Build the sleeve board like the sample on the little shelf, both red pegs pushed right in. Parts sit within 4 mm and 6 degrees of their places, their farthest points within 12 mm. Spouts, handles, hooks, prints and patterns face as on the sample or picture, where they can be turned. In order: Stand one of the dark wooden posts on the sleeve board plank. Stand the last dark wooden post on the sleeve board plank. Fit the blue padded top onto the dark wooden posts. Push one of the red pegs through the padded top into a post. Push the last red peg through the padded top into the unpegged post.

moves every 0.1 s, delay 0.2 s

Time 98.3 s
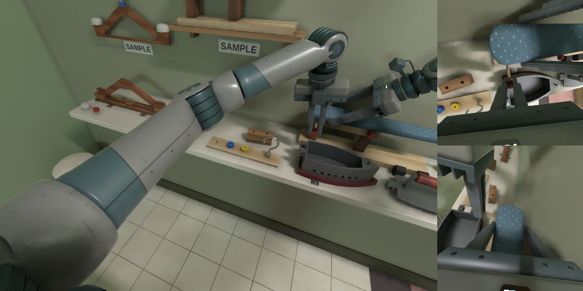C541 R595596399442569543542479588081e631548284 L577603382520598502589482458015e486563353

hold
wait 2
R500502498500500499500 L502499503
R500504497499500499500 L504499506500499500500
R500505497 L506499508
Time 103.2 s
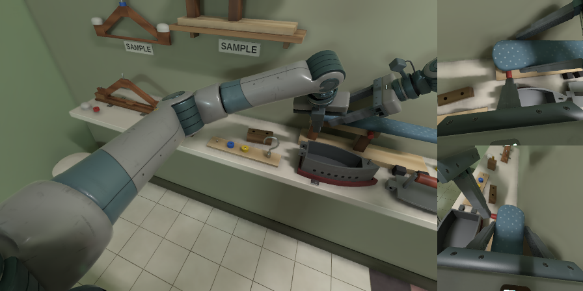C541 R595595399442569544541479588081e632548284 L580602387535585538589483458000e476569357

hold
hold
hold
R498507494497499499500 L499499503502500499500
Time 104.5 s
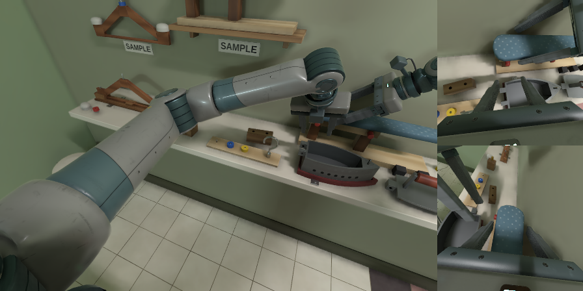C541 R595594398443570544542479588093e632547283 L575597377536585539589482458061e471568358

R517461484501500500500 L491487487
R517462482 L495493493
R515467485
R511475488
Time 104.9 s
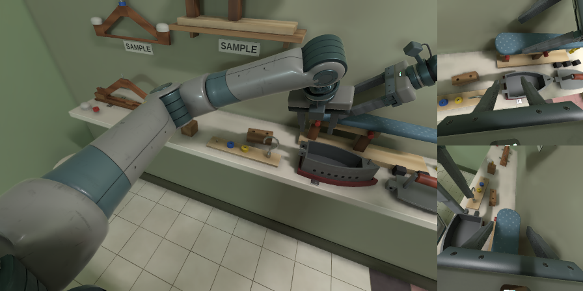C541 R599583395443569544542479588093e634541279 L570590370535585539589482458061e469565359

R506483492
hold
hold
hold
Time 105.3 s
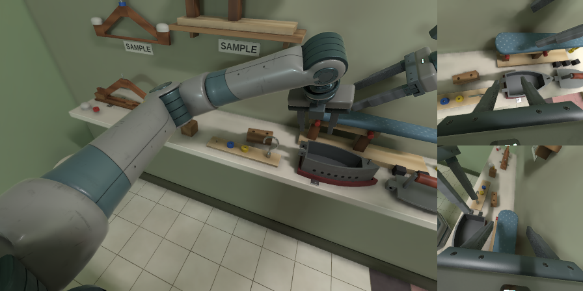C541 R602576392443569544542479588093e636538277 L570590370535585539589482458061e469565359

hold
hold
hold
hold
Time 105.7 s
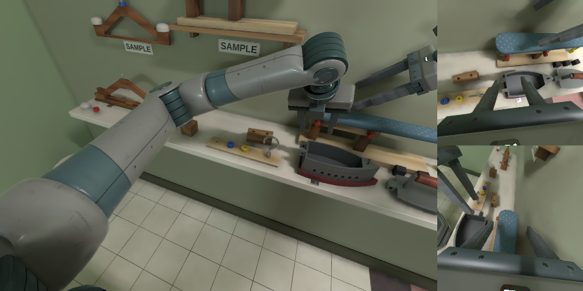C541 R603575392443569544542479588093e636537277 L570590370535585539589482458061e469565359

hold
hold
hold
hold
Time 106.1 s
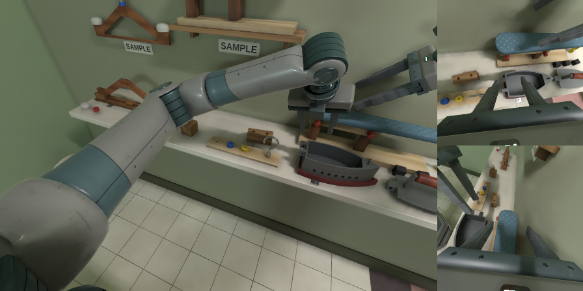C541 R603575392443569544542479588093e636537277 L570590370535585539589482458061e469565359

done
